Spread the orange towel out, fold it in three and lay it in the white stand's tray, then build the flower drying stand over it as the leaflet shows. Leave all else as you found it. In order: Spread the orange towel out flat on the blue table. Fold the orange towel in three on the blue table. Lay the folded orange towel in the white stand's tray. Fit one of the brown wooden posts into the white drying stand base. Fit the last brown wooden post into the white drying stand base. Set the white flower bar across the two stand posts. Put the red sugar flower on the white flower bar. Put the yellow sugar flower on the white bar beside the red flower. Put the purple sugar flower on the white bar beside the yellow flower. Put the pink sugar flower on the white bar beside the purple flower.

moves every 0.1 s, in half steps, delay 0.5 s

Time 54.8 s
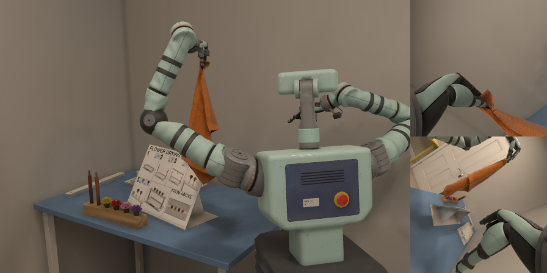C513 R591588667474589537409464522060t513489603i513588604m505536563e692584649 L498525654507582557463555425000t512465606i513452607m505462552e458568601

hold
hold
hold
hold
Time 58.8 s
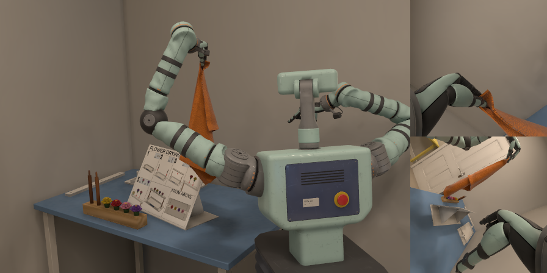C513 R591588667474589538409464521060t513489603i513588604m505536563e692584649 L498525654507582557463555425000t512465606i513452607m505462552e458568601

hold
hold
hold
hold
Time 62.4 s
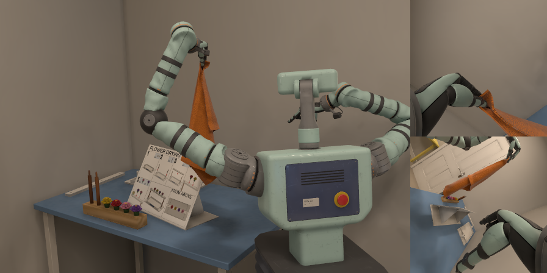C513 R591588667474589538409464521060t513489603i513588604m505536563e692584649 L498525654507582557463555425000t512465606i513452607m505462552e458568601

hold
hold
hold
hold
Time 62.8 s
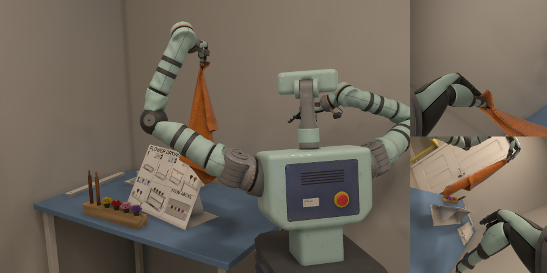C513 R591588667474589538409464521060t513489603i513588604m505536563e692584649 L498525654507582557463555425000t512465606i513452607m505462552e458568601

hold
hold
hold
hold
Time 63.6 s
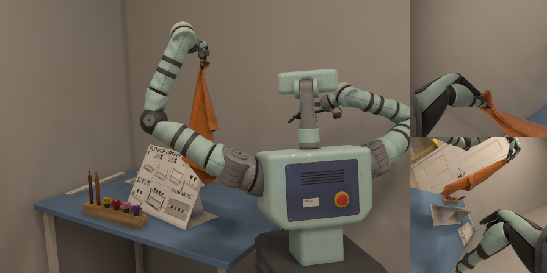C513 R591588667474589538409464521060t513489603i513588604m505536563e692584649 L498525654507582557463555425000t512465606i513452607m505462552e458568601

R502500500504498498500t500502501i500498501 L510510503500498498500
R504502504509494495500t500507501i500492501 L521524508501496494500
R503506510515490490500t500511501i500488501 L536544518501492490500
R504510515522488486500t500512501i500488500 L549562526502488486500
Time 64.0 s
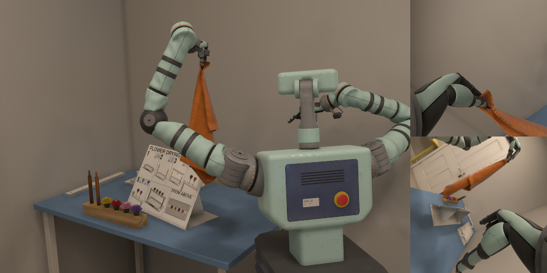C513 R591588667474589538409464521060t513489603i513588604m505536563e692584649 L498525654507582557463555425000t512465606i513452607m505462552e458568601

R506512517524486485500i500489500 L557572531504488484500
R504512515524484485500t500507500i500489500 L561576533504488484500
R502514514526484485500t500504498i500489500 L563574533502486484500e499522524
R498518516526486483500t500507499i500496500 L562568537502484486500e509514541
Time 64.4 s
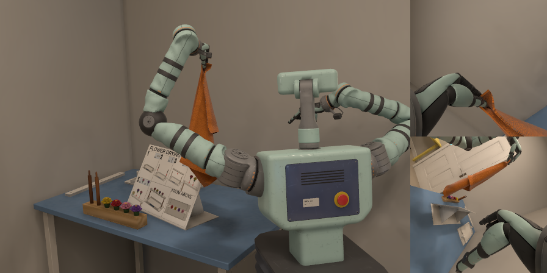C513 R591589668475588541408466517055t513492604i513582606m505536563e692585649 L501530656508581558467557425000t512465606i513452607m505462552e456572601

R483524512528488483500t500508500i500496500 L565554548501482488500
R463530510530490485500t500505500i500499500 L568538558499476490500
R449534508530492485500t500505500i500490499m500500499 L569524568499470492500
R441536503530492483500t500500499i500499500m500501500 L570514572501468494500
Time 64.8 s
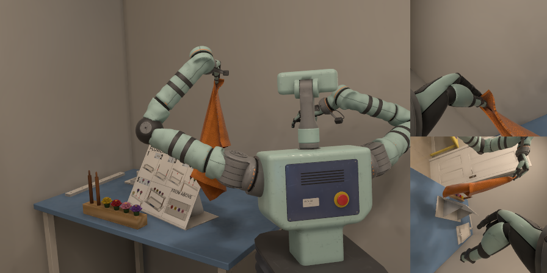C513 R592592672479582554403475500036t513504605i513568606m505536563e691589651 L514546663511579561482562423000t512465606i513452607m505462552e454577603

R437538503532492483500t500504500 L572510573501468494500
R439538501532494485500 L570510572498468496500
R440538499530494487500 L569510570498468496500
R443534502528494487500m500499500 L563510565500470496500
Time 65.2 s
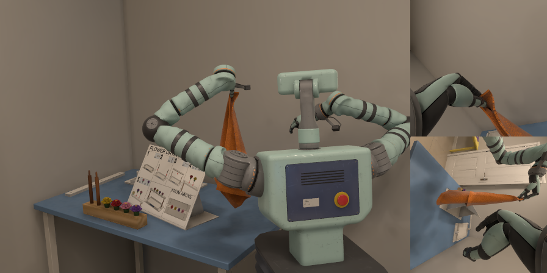C513 R586598676484571569401489488026t513511605i513563606m505536563e683592660 L528558675508578562500562422000t511465606i514452607m505462552e463573618

R458526501521494490500 L547506548502478496500e578496541
R474516499513496493500 L529502529502486498500
R486506496506498497500 L513500512500492500500
hold
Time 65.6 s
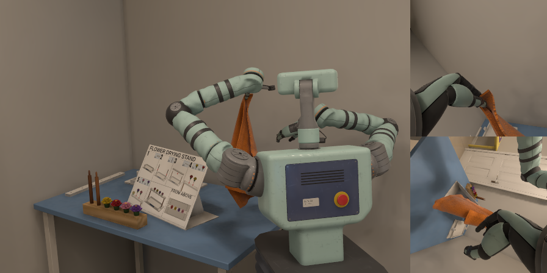C513 R573607678487554583402505482023t513515605i513562606m505537562e666596671 L544562693496579561522561423000t511465606i514452607m505462552e485565634

hold
hold
hold
hold
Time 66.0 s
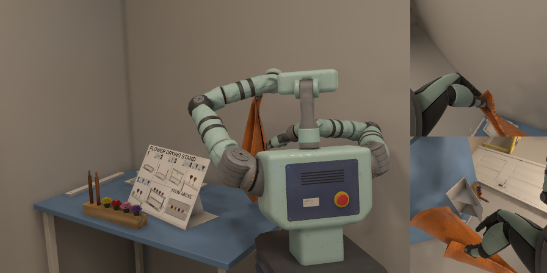C513 R565612679487543589403514480021t513516605i513562606m505536562e657599674 L553564703488579560534560428000t511465606i514452607m505462552e497564639

hold
hold
hold
hold
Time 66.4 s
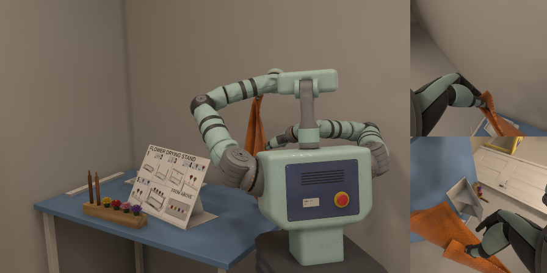C513 R565612679487543589403514479021t513516605i513562606m505536562e657599674 L553564702488579560535560428000t511465606i514452607m505462552e497564639

hold
hold
hold
hold
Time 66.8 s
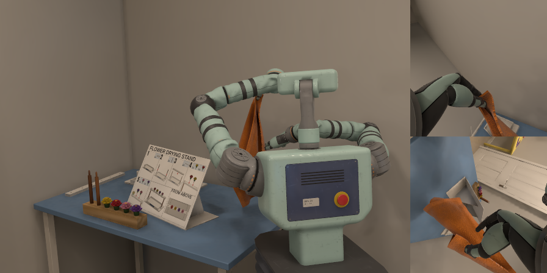C513 R565612679487543589403514479021t513516605i513562606m505536562e657599674 L553564702488579560535560428000t511465606i514452607m505462552e497564639

hold
hold
hold
hold
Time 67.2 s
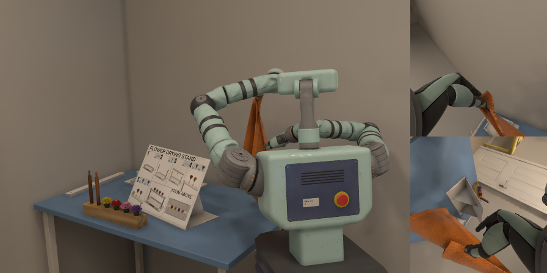C513 R565612679487543589403514479021t513516605i513562606m505536562e658599674 L553564702488579560535560428000t511465606i514452607m505462552e497564639

hold
hold
hold
hold
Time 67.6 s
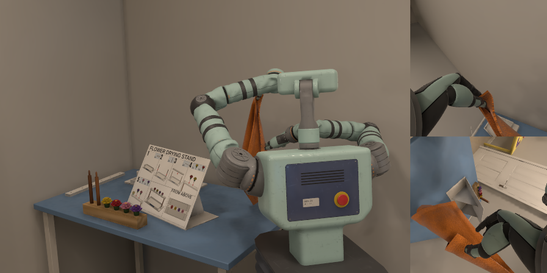C513 R565612679487543589403514479021t513516605i513562606m505536562e657599674 L553564702488579560535560428000t511465606i514452607m505462552e497564639

hold
hold
hold
hold
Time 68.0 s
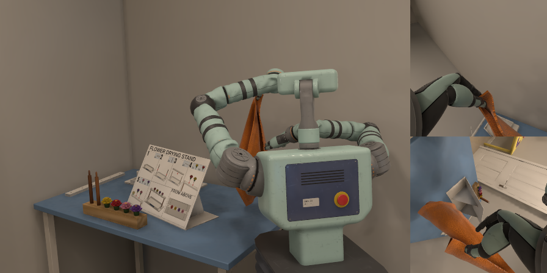C513 R565612679487543589403514479021t513516605i513562606m505536562e657599674 L553564702488579560535560428000t511465606i514452607m505462552e497564639

hold
hold
hold
hold
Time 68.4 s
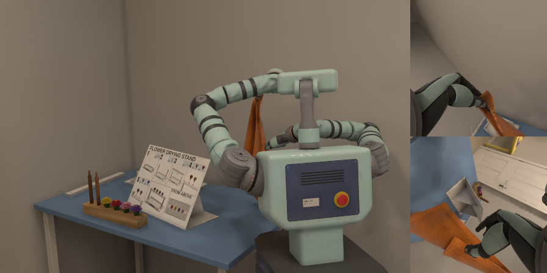C513 R565612679487543589403514479021t513516605i513562606m505536562e657599674 L553564702488579560535560428000t511465606i514452607m505462552e497564639

hold
hold
hold
hold
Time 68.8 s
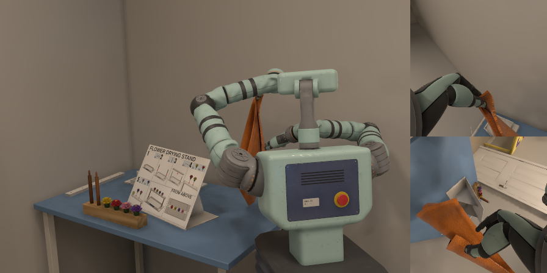C513 R565612679487543589403514479021t513516605i513562606m505536562e657599674 L553564702488579560535560428000t511465606i514452607m505462552e497564639

hold
hold
hold
hold
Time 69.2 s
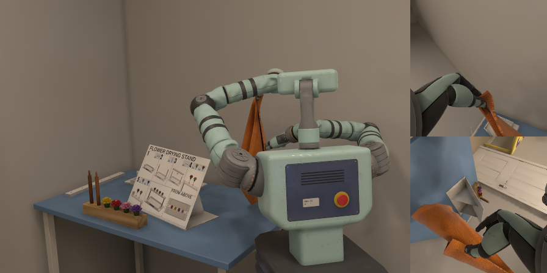C513 R565612679487543589403514479021t513516605i513562606m505536562e657599674 L553564702488579560535560428000t511465606i514452607m505462552e497564639

hold
hold
hold
hold
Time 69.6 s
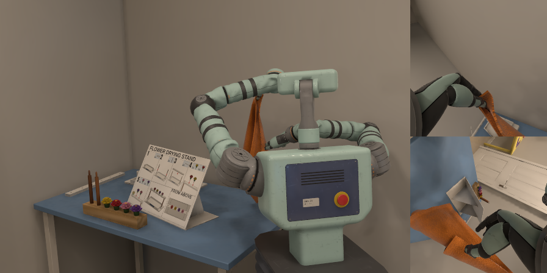C513 R565612679487543589403514479021t513516605i513562606m505536562e657599674 L553564702488579560535560428000t511465606i514452607m505462552e497564639

hold
hold
hold
hold
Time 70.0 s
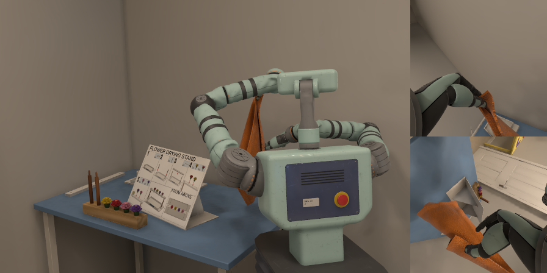C513 R565612679487543589403514479021t513516605i513562606m505536562e657599674 L553564702488579560535560428000t511465606i514452607m505462552e497564639

hold
hold
hold
hold
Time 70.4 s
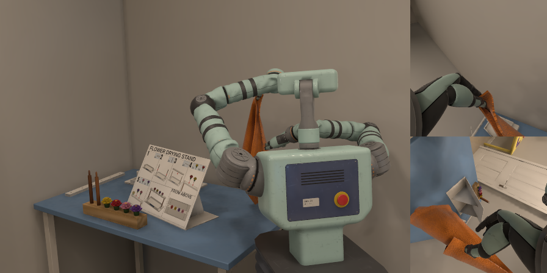C513 R565612679487543589403514479021t513516605i513562606m505536562e657599674 L553564702488579560535560428000t511465606i514452607m505462552e497564639

hold
hold
hold
hold
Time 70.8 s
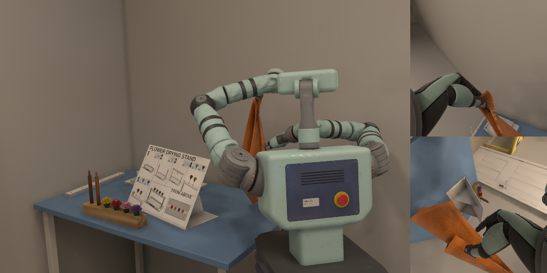C513 R565612679487543589403514479021t513516605i513562606m505536562e657599674 L553564702488579560535560428000t511465606i514452607m505462552e497564639

hold
hold
hold
hold
